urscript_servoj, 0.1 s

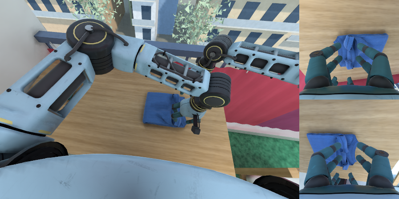R joints 92 42 -101 103 -84 75 -31, 456 -123 99, -6 15 -99, -2 -99 -15, 35, tips 18 -26 131, 19 26 131, -19 26 131, -19 -26 131. L joints 94 -9 -102 93 92 -86 12, 322 -99 95, 6 14 -99, -1 99 14, 35, tips 19 26 131, 19 -26 131, -19 -25 131, -19 26 131. Torso joints 679. Base. Head 8 60. Camera 120 8 562, 49 7 -87, 14 -99 0
servoj([1.6035, 0.7417, -1.7586, 1.7922, -1.4596, 1.3021, -0.5361]) # right
rq_move(175) # right
set_thumb([0.018, -0.026, 0.131]) # right
set_index([0.019, 0.026, 0.131]) # right
set_middle([-0.019, 0.026, 0.131]) # right
set_ring([-0.019, -0.026, 0.131]) # right
servoj([1.6413, -0.1498, -1.7810, 1.6304, 1.5970, -1.4961, 0.2060]) # left
rq_move(174) # left
set_thumb([0.019, 0.026, 0.131]) # left
set_index([0.019, -0.026, 0.131]) # left
set_middle([-0.019, -0.025, 0.131]) # left
set_ring([-0.019, 0.026, 0.131]) # left
set_torso([0.679])
set_base([0.000, 0.000, 0.0000])
set_head([0.1411, 1.0484])

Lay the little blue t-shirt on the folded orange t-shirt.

servoj([1.6106, 0.7388, -1.7593, 1.7908, -1.4625, 1.3133, -0.5326]) # right
rq_move(174) # right
set_middle([-0.019, 0.027, 0.131]) # right
servoj([1.6425, -0.1487, -1.7752, 1.6302, 1.6002, -1.4979, 0.2034]) # left
set_index([0.019, -0.027, 0.131]) # left
set_middle([-0.019, -0.026, 0.131]) # left
set_ring([-0.019, 0.027, 0.131]) # left
set_base([0.000, 0.000, 0.0002])
